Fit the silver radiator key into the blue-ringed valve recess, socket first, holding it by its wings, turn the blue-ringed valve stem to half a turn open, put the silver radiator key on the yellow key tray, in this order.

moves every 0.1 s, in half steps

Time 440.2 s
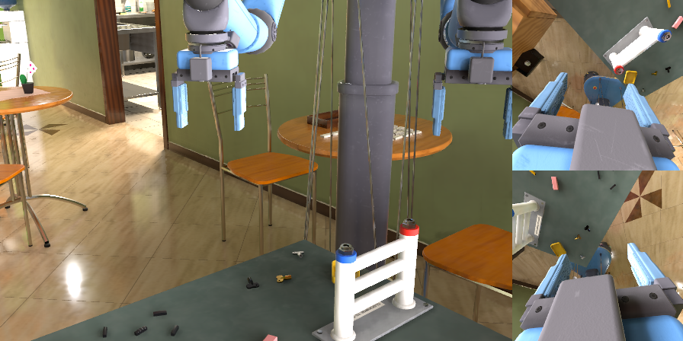C518 R482563495500600500403500525094e501529568 L587561467500600500403500525094e606528541

L500500500500500500460
R498500502 L492504511494498503460
R492498503500502500500 L478510528487496506460
R483498507500504500500 L459518551481492507500
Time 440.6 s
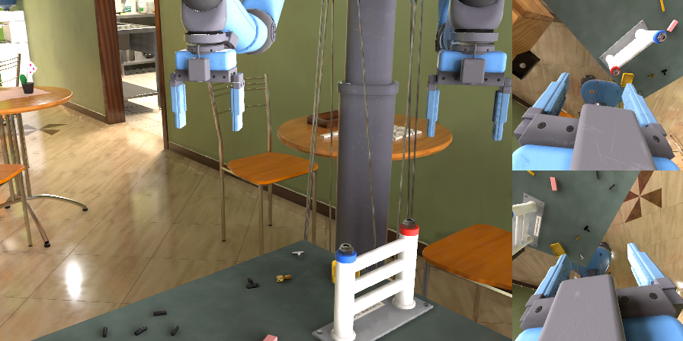C518 R481564495500600500404500526094e501529569 L583563471497600493403499523082e605533545

R471498510500506500500 L444524569475490510460
R462498514500508500500 L433528579476490512466
R452498517500508500500 L432528583477488512500
R448500518500510500500 L431530581479488509500
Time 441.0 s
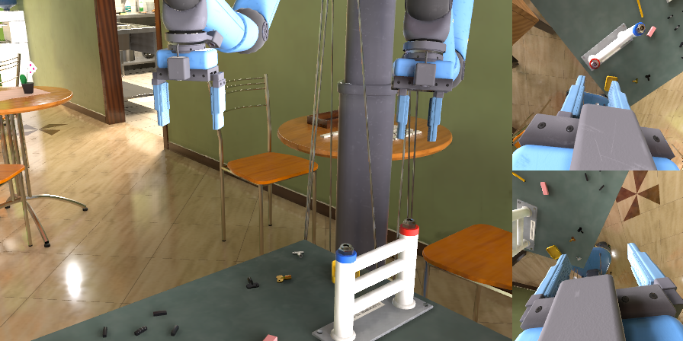C518 R472563498500600500405500532094e497529570 L569569489491596474401494515040e603550565

R444500521500512500500 L431532579483488509500
R442500521500512500500 L431532579485488508500
R443500523500512500500 L431532581487488506500
R445498525498512500500 L431534581490488503500
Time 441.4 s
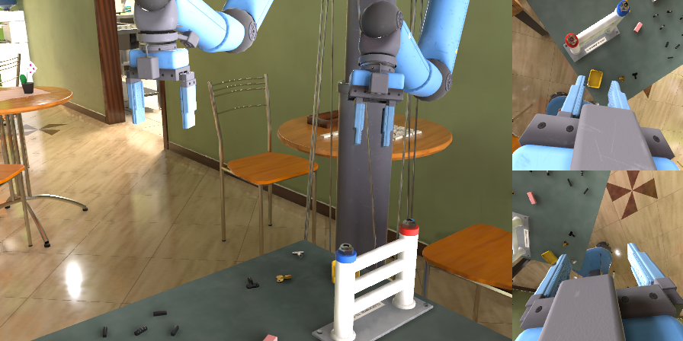C518 R459563503500600500409500541094e491528572 L553577507489592462401491506040e603559583

R449498526498510500500 L431536581492488503500
R457500523500508502500 L431538579496488503500
R464500518502508502500 L431538579498486500500
R474500512500506500500 L435544577501486496500
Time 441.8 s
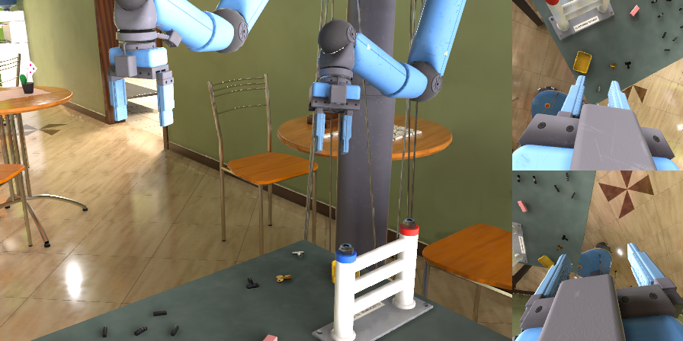C518 R450563507500600500411500546094e486529574 L539584522492590458401490497040e601562594

R483500509500504500500 L435550575507486493500
R491500505 L443550565511486492500
L459546549513486490500
L473536532511490492500
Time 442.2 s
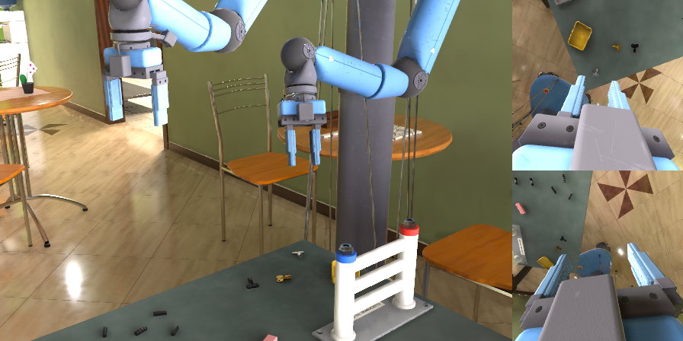C518 R448564508500600500412500548094e485529575 L526596537504593465401499485040e593560596

L485526519505496495500
L495516509
hold
hold
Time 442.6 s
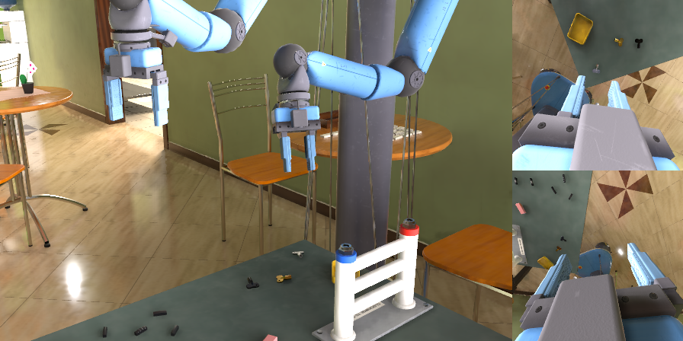C518 R448563508500600500412500548094e485529575 L525599539506594466401500484040e591559596

hold
hold
R500502500 L500504500
R500512500e500514500 L500512502e500512500
R500524500e500528500 L500524502e500528500
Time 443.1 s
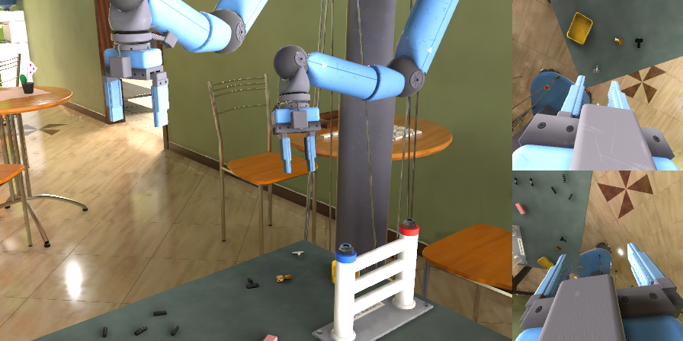C518 R448565508500600500412500548094e485530575 L525600539506594466401500484040e591560596

R500536502e500540500 L500536500e500538498
R500544500e500544502 L500544498e500540500
R500552500e500544502 L500550500e502542500
R500548500e500542502 L500548502e502540500
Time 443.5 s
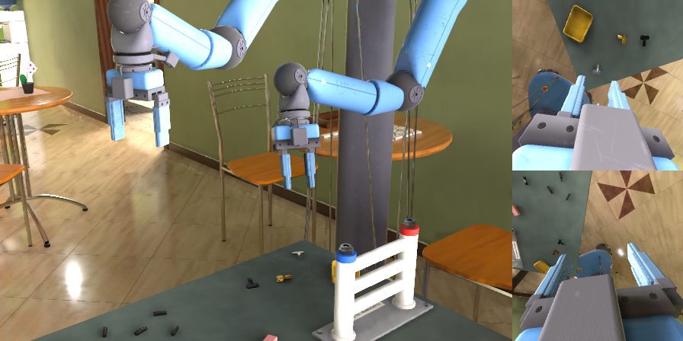C518 R448575508500600500412500548094e485539575 L525610539506594466401500484040e591569596

R500538500e500540500 L500540502e500540500
R500538500e500542500 L500540500e500540500
R500542502e500542500 L500540500e500542500
R500542502e500542502 L500540500e500540500
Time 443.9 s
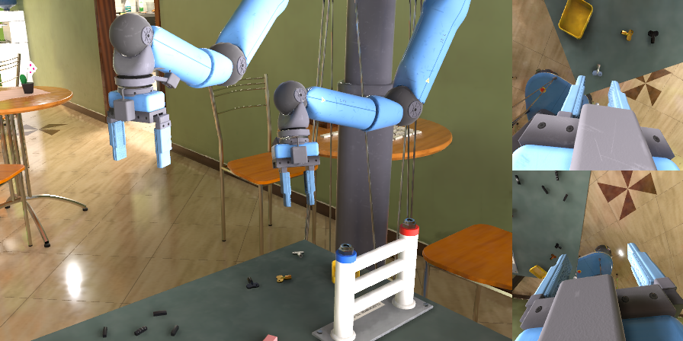C518 R448584508500600500412500548094e485548575 L525620539506594466401500484040e591578596

R500538500e500540500 L500540500e500540500
R500538500e500540500 L500538500e500540500
R502536500e500540500 L500536500e500540500
R502538500e500540500 L500538500e500540500
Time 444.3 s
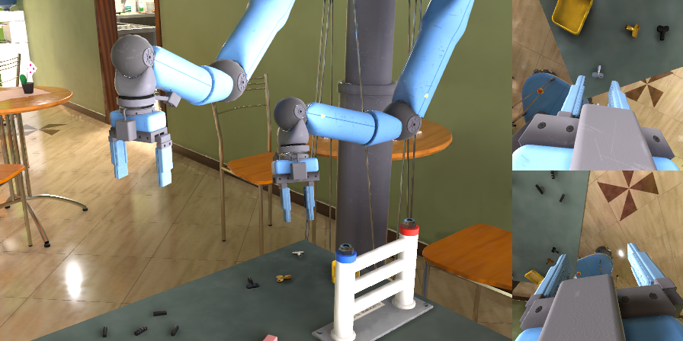C518 R448592508500600500412500548094e485557575 L525628539506594466401500484040e591587596

R500540500e500540500 L500540502e500540500
R500538500e500540500 L500538502e500540500
R500532500e500540500 L502534500e500540500
R500524500e498534498 L502524500e500536498
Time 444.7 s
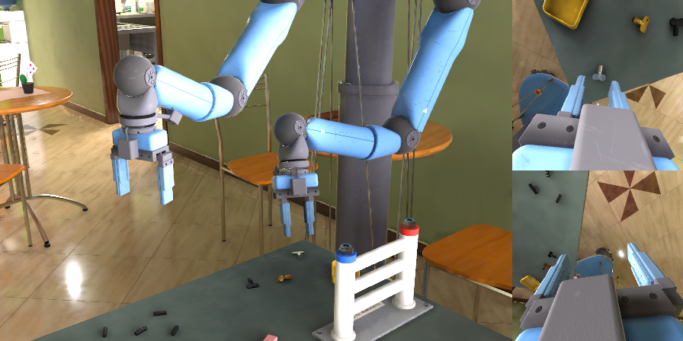C518 R448601508500600500412500548094e485566575 L525637539506594466401500484040e591596596

R500512500e500520498 L500512500e498520498
hold
hold
hold
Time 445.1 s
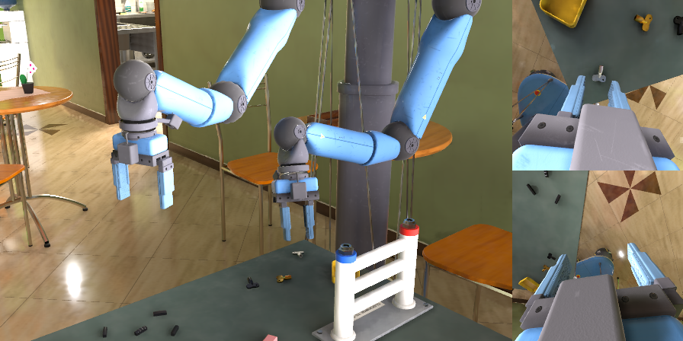C518 R448603508500600500412500548094e485569575 L525639539506594466401500484040e591599596

hold
L500502498
L500514488
L499524480502498502500
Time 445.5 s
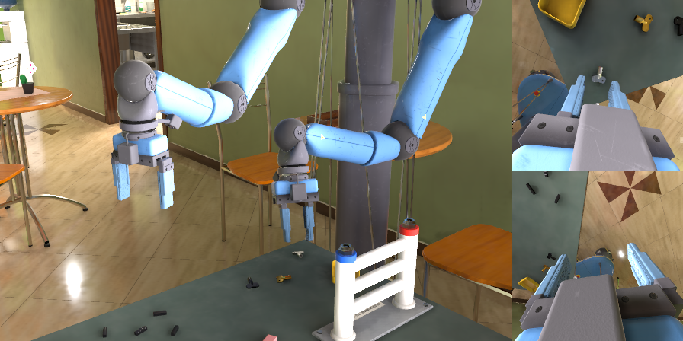C518 R448603508500600500412500548094e485569575 L525639539506594466401500484040e591599595

L499526482
L500522490500498500500
L501516496
L500512498
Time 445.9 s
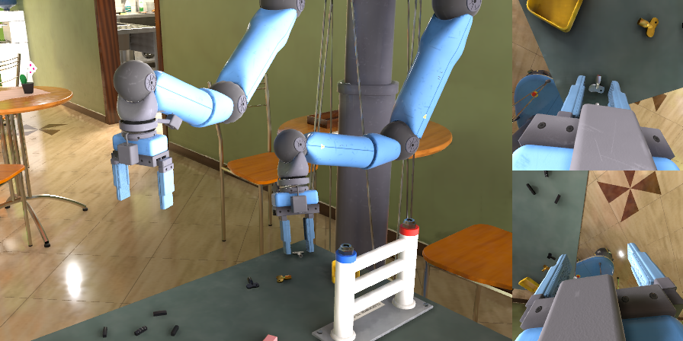C518 R448603508500600500412500548094e485569575 L525645535506594467402500482040e590598594

L500506500
hold
L500506500500500500460
hold
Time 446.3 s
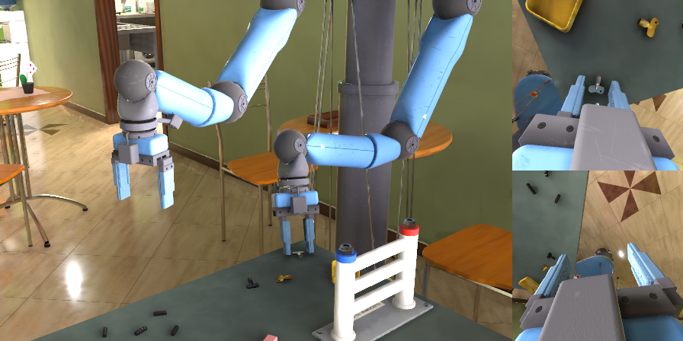C518 R448603508500600500412500548094e485569575 L524645535506594467402500482040e590598594

hold
R500500500
hold
hold
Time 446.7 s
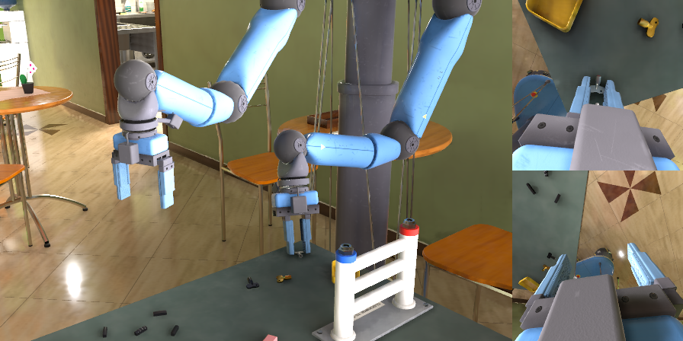C518 R448603508500600500412500548094e485569575 L525645535506594467402500482025e590598594

hold
hold
L502482498500502500500
L501454496500508498500
L498434490498532490500
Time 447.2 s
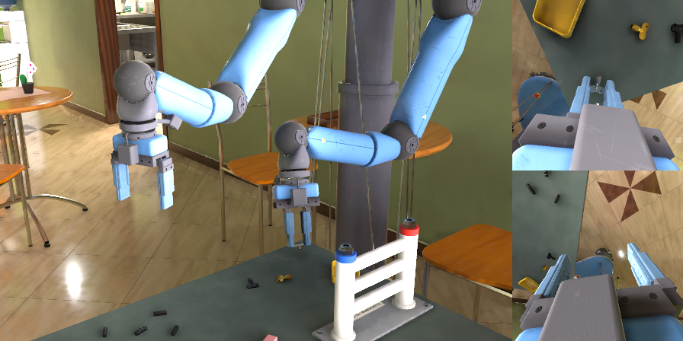C518 R448603508500600500412500548094e485569575 L525641535505594466401500485025e590598594

L500426486499556480500
L501426480498564476500
L500430474496566476500
L501434467496568476500
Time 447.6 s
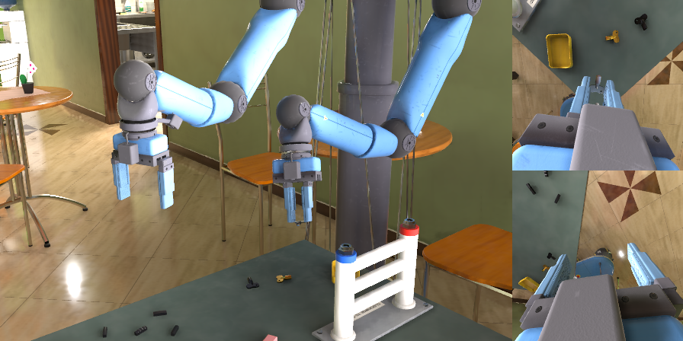C518 R448603508500600500412500548094e485569575 L525623529503592462409519538025e587596591

L502436463496568474500
L504442459496566474500
L506446457498566472500
L507450454498566472500
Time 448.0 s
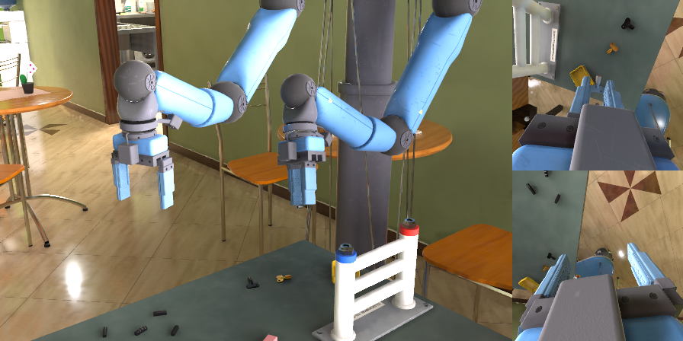C518 R448603508500600500412500548094e485569575 L525611521502591459439533572025e584593585

L507452450496566472500
L508458446495566470500
L510462444495566470500
L511466442495566470500
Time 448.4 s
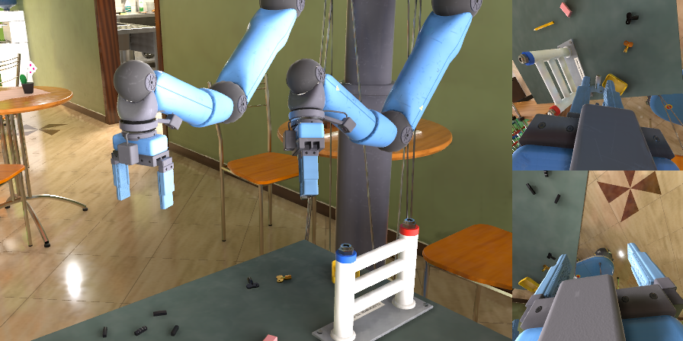C518 R448603508500600500412500548094e485569575 L527601507500590456498544590025e581588578

L513470441495566468500
L515474439495564468500
L515478439495564468500
L517484439495564468500
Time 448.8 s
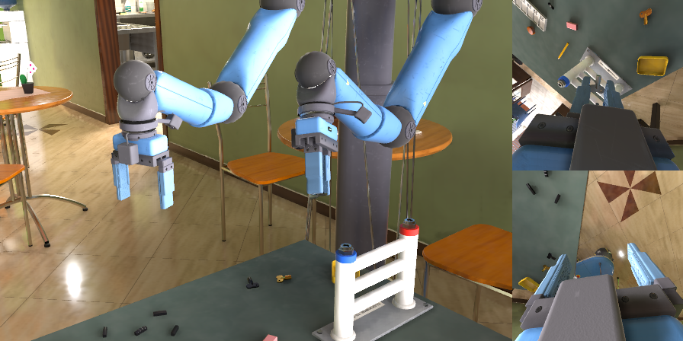C518 R448603508500600500412500548094e485569575 L530596495499589454545542579025e580584571

L517488439495564466500
L517490437495564466500
L517494439497564466500
L517498439497564466500
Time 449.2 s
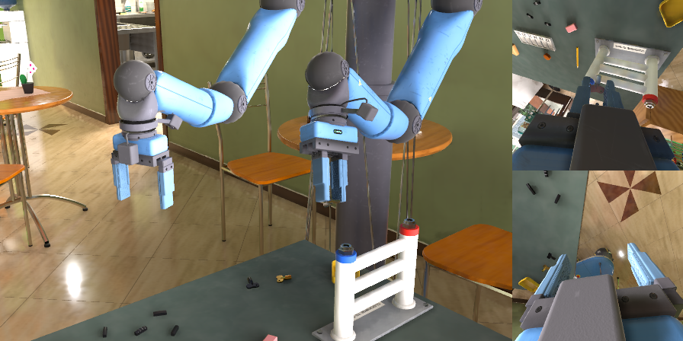C518 R448603508500600500412500548094e485569575 L535594479499588452589523539025e581579563

L517502441497562466500
L515506451497552470500
L513506464497540478500
L509504476498528484500
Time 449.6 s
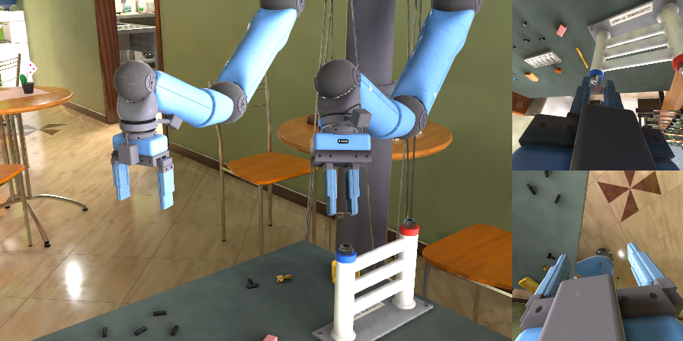C518 R448603508500600500412500548094e485569575 L538596469499587451600503504025e583575558

L504502487498518490500
L503500493499508496500
hold
hold
hold
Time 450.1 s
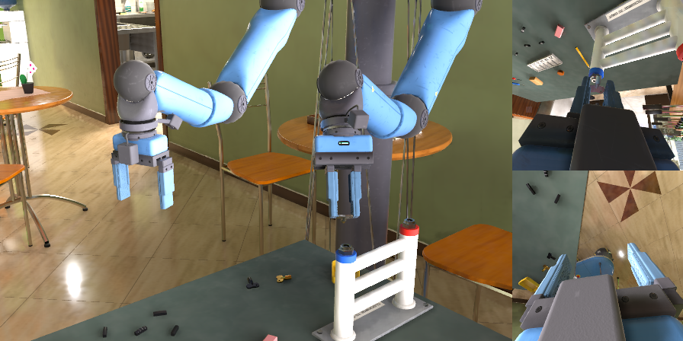C518 R448603508500600500412500548094e485569575 L538596468499587451600500498025e583574557

L499500492484502500500
L500498484468502501500
L500496474456502501500
L499494466446502502500
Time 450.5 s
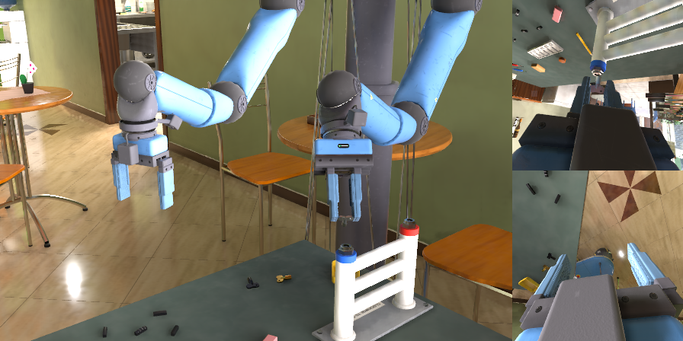C518 R448603508500600500412500548094e485569575 L538595464498575434600500497025e585580562

L499496466440502503500
L497498470441504501500
L497504482456504501500
L498508490472502500500
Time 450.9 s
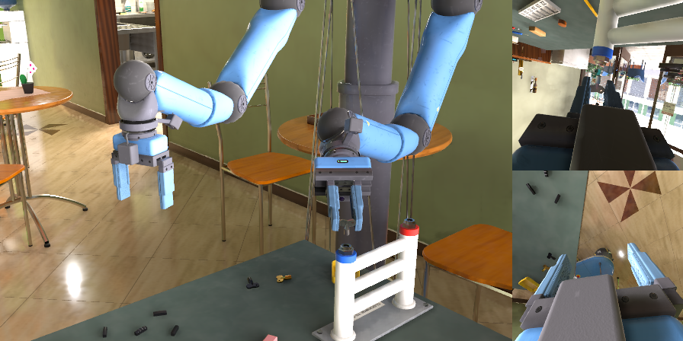C518 R448603508500600500412500548094e485569575 L538595458496543410600499495025e590589571

L499508496486500500500
L500508500
hold
hold
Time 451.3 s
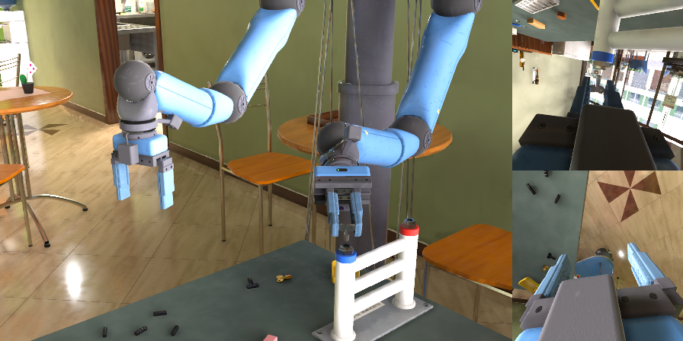C518 R448603508500600500412500548094e485569575 L538597457495537407600499495025e590590572

hold
L500506502
L501512504500502500500
L501512504
L502508502
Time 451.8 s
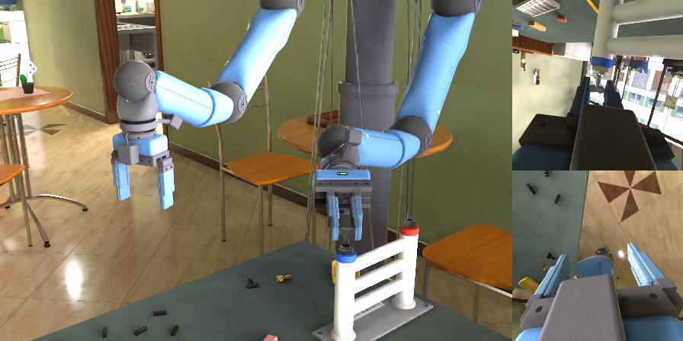C518 R448603508500600500412500548094e485569575 L538599458495537407600499494025e591591573

L502504500494500501500
L500502498488500500500
L500502500482498501500
L501502504476498502500
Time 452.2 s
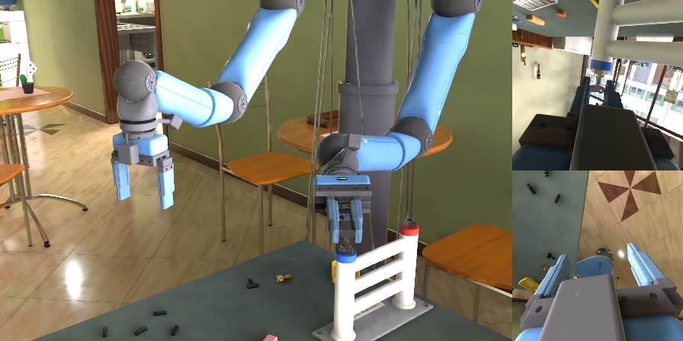C518 R448603508500600500412500548094e485569575 L538600457495531405600499494025e592592574

L501502504478500501500
L501502504484502500500
hold
hold
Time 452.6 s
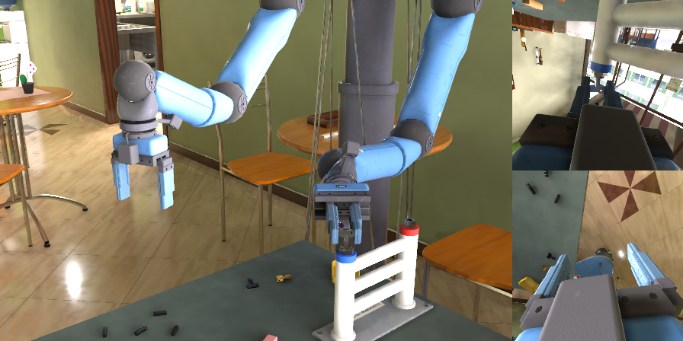C518 R448603508500600500412500548094e485569575 L538600458494517402600499494025e593593577

hold
L502500500516498500500
L502500500534498499500
L502500502550498498500
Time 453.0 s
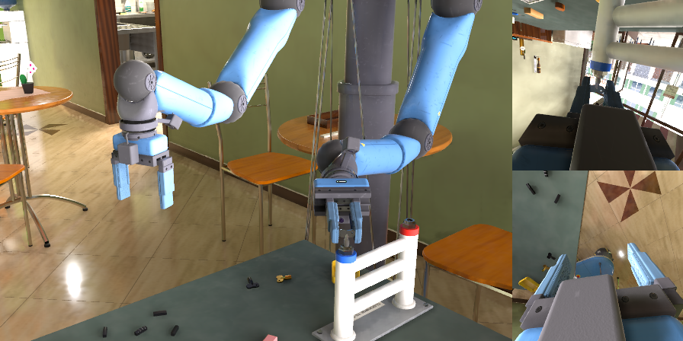C518 R448603508500600500412500548094e485569575 L538600458495529404600499495025e592592575

L503500504562500497500
L501500504566502496500
L499500504568500496500
L499498504568500498500
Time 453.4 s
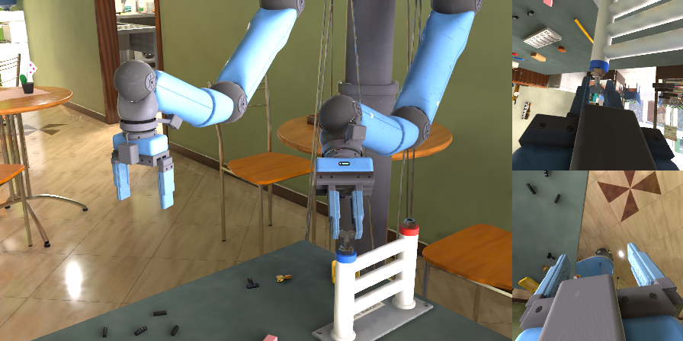C518 R448603508500600500412500548094e485569575 L538600459497571430600499495025e586580561

L499498506564500498500
L501498506552500498500
L501498504538498498500
L501498504520490499500
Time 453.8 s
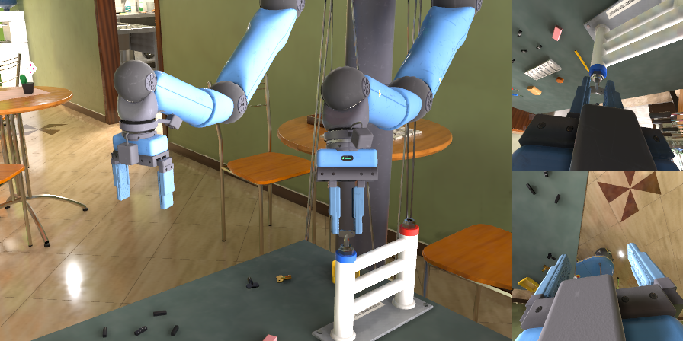C518 R448603508500600500412500548094e485569575 L538599460498592461600500494025e581561547

L500498502506482499500
L500500500500480500500
L500500500498484500500
L500502500500488500500
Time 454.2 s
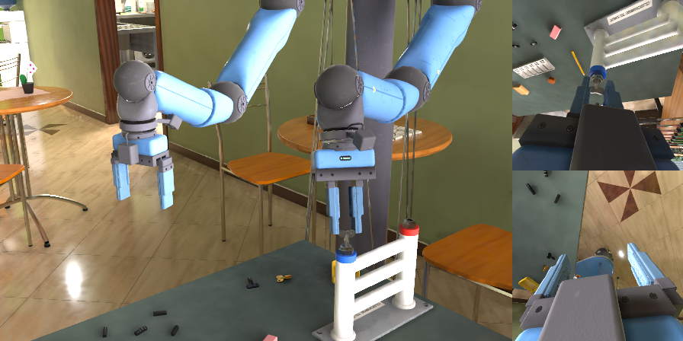C518 R448603508500600500412500548094e485569575 L538599460503594466600500507025e579558546

L500504500500492500500
L500506500500494500500
L500504500500494500500
L502502500500494500500
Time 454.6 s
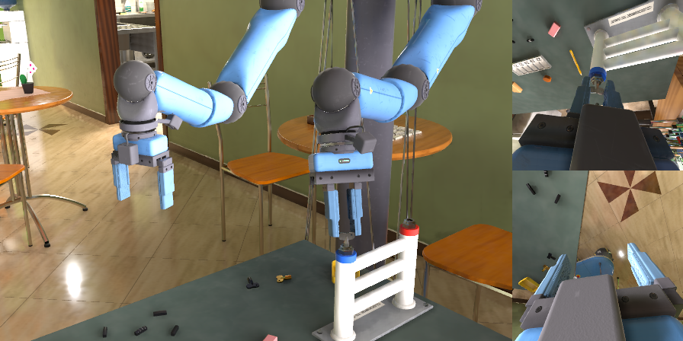C518 R448603508500600500412500548094e485569575 L537600460505594466599500514025e579556545

L502502502500494500500
L502502502500492500500
L502502502500492500500
L502502502500498500500
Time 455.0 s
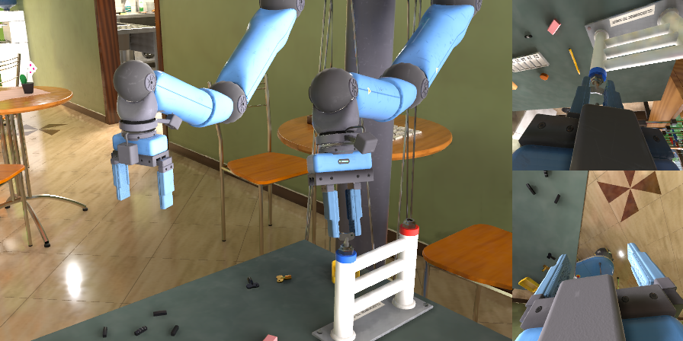C518 R448603508500600500412500548094e485569575 L537601460506594466598500519025e578556545

L502504502500506498500
hold
hold
L502502502502500500513
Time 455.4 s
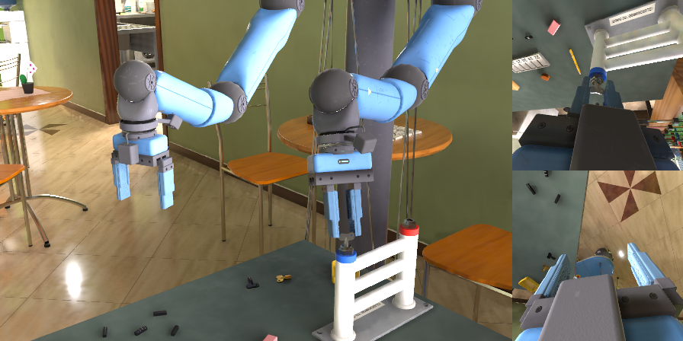C518 R448603508500600500412500548094e485569575 L537601460506594465599500516025e579556546

hold
hold
hold
hold
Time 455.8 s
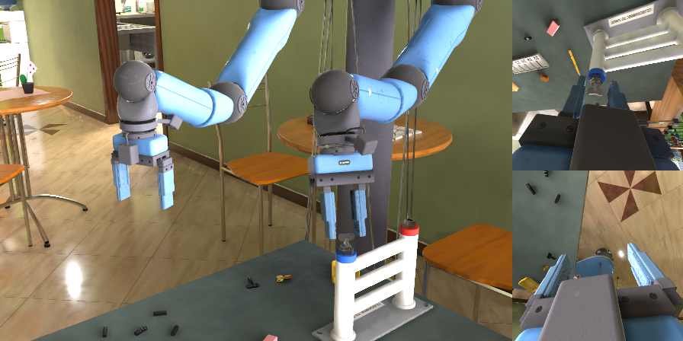C518 R448603508500600500412500548094e485569575 L538601460506594466599500516038e579556546

hold
L500498500500498502500
L498498498502484512500
L498498498505468521500
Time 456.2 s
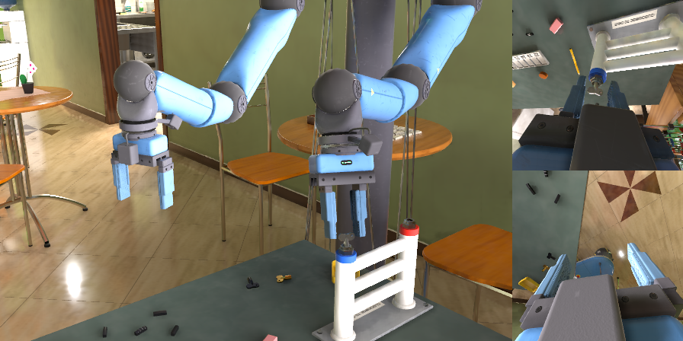C518 R448603508500600500412500548094e485569575 L537601460503595468597506525038e579556545

L497498496509450533500
L497496494514436540500
L497496494519432544500
L497496496520432541500
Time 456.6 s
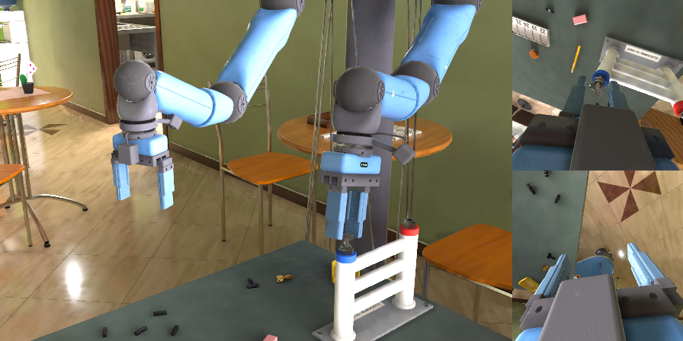C518 R448603508500600500412500548094e485569575 L537601459487596477568526568038e583554542

L501498496524432539500
L501496496528430536500
L502498498531432534500
L504498497533434533500
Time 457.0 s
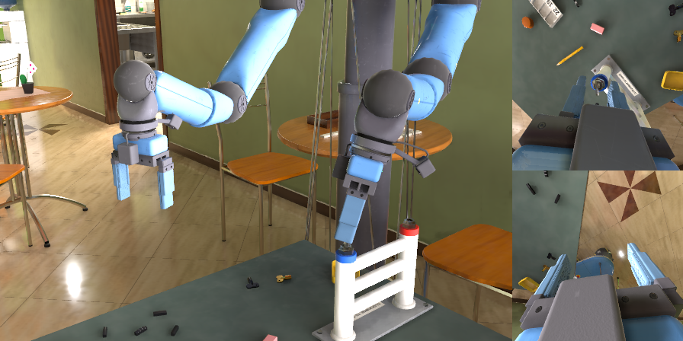C518 R448603508500600500412500548094e485569575 L537600458470594487516519597038e588552538

L504500499532444527500
L502500500527458518500
L502498500518472511500
L500498502509484509500
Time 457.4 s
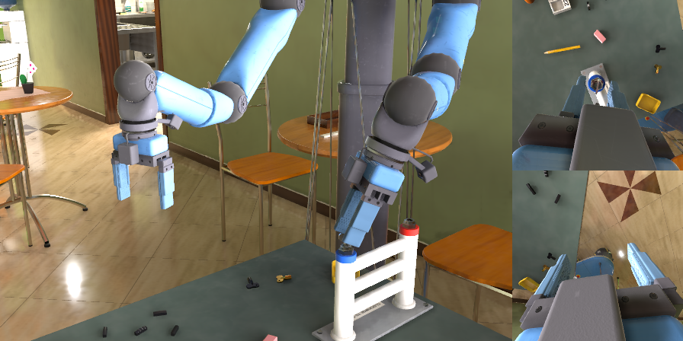C518 R448603508500600500412500548094e485569575 L537600458461592493487502599038e591550535

L500500502505492503500
hold
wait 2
L500500500500500500462
hold
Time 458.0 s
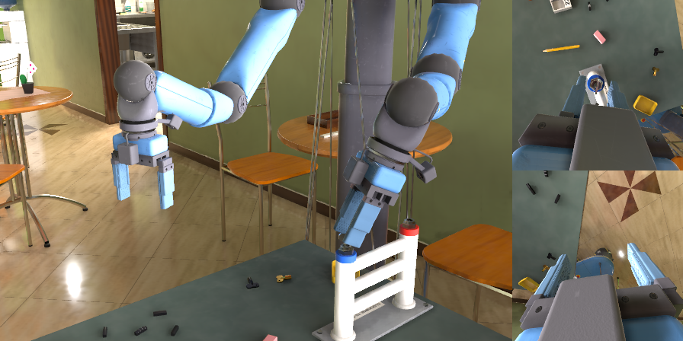C518 R448603508500600500412500548094e485569575 L537600458460591493483500599038e592550535

hold
hold
hold
hold
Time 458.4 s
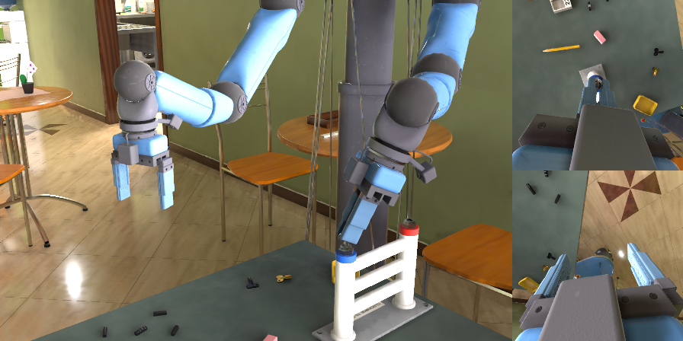C518 R448603508500600500412500548094e485569575 L537600458460591493483500599003e592550535

hold
L500498502
L500498502500494500500
L500500500500484500500
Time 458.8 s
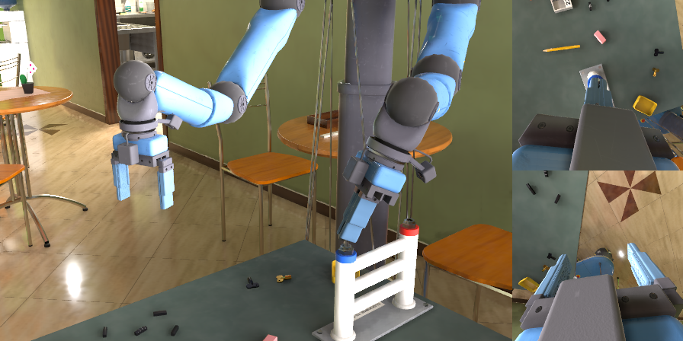C518 R448603508500600500412500548094e485569575 L537600458460591493481500598002e592551536

L502500500498468500500
L502500500498452500500
L502500500500442500500
L500500500500438502500
